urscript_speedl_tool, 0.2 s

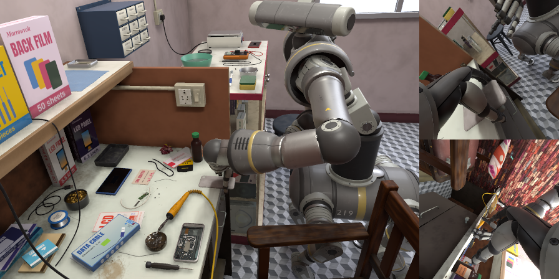R 154 598 895, -95 31 2, -3 0 -100, 56, tips 12 -7 104, 13 85 105, 5 37 62, -8 34 55, -18 33 50. L 23 629 797, 1 100 0, -18 0 -98, 74, tips 13 4 104, 20 -82 106, 5 -83 105, -8 -34 56, -18 -33 50. Camera 1386, -3 50 86, 100 6 0

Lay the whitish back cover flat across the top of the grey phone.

speedl(in_tool([0.000, 0.000, 0.000, 0.00, 0.00, 0.00]), a=5) # right
rq_move(78) # right
set_thumb([0.000, 0.000, 0.000]) # right
set_index([0.000, 0.000, 0.000]) # right
set_middle([0.000, 0.000, 0.000]) # right
set_ring([0.000, 0.000, 0.000]) # right
set_little([0.000, 0.000, 0.000]) # right
speedl(in_tool([0.000, 0.001, 0.023, 0.00, 0.00, 0.00]), a=5) # left
rq_move(21) # left
set_thumb([0.000, 0.000, 0.000]) # left
set_index([0.000, 0.000, 0.000]) # left
set_middle([0.000, 0.000, 0.000]) # left
set_ring([0.000, 0.000, 0.000]) # left
set_little([0.000, 0.000, 0.000]) # left
